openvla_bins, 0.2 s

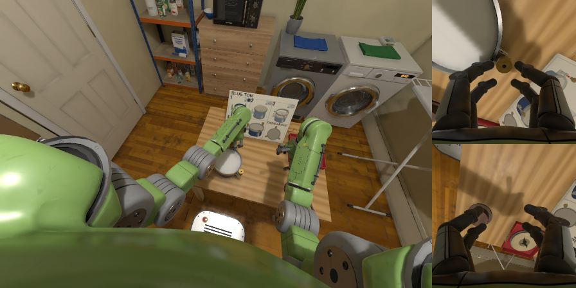R 348 81 723, 0 51 86, -16 -85 50, 70, tips 18 -43 146, 18 43 147, -18 43 147, -18 -43 146. L 114 -6 880, 0 51 86, -25 -83 49, 34, tips 19 25 147, 18 -25 147, -18 -21 146, -18 21 146. Base. Camera 1624, 0 -51 -86

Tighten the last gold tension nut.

128 128 128 128 128 128 142 128 128 128 128 128 128 128 128 128 128 128 128 124 123 131 128 84 51 68 128 128 128 128 128 128 128 127 128 128 129 128 128 128 128
